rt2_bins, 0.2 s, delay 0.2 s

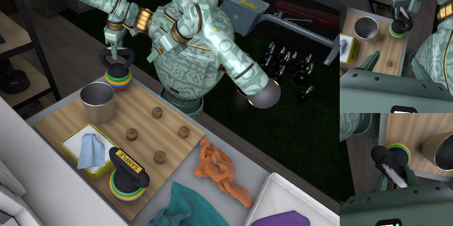R 357 -225 212, 0 0 -100, 95 32 0, 46. L 386 -3 336, -7 -52 -85, -99 12 0, 87. Base. Camera 941 296 782, -59 -22 -77, -51 85 15

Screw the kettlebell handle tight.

0 128 128 128 128 128 128 255 128 128 128 128 128 128 53 128 128 128
